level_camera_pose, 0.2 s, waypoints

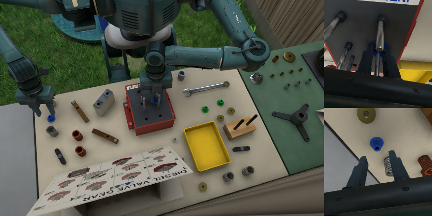R -395 822 361, 1 97 -25, 100 0 7, 41. L 19 786 411, 4 96 -26, 99 -1 11, 19. Base. Camera 881, 5 90 43, 100 -5 0
R401706340501597475600500507041 L505696353504596474599499511019 B500500500

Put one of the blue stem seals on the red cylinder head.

L505696353504596474599499511034
